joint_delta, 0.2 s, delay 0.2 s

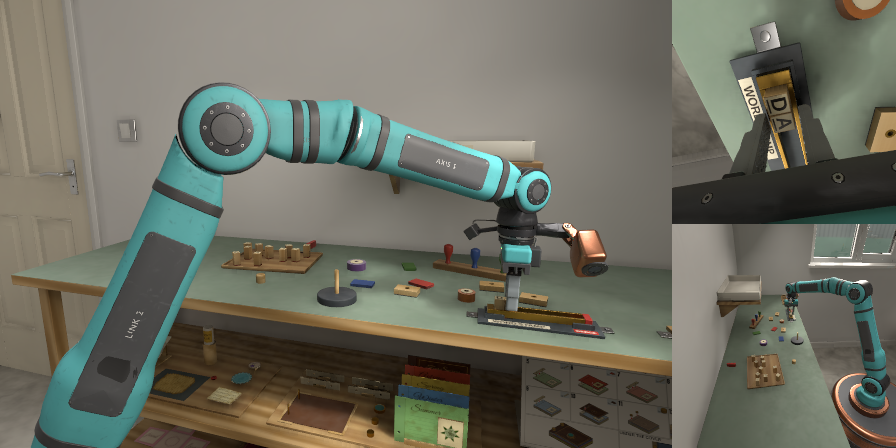R joints 58 21 85 0 74 38, 490 -675 841, 0 0 -100, 100 -9 0, 30. Base. Camera -366 -519 1163, 95 22 -20, 23 -97 -1

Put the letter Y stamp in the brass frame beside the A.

R477462508508515455500 B500500500
